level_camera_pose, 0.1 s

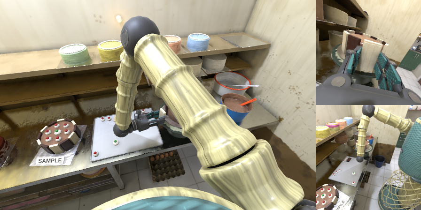R 12 612 546, 89 7 44, 45 -1 -90, 46. Base. Camera 1640, 0 69 73, 100 0 0
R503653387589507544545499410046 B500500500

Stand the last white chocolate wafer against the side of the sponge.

R505653388589501546546500411040
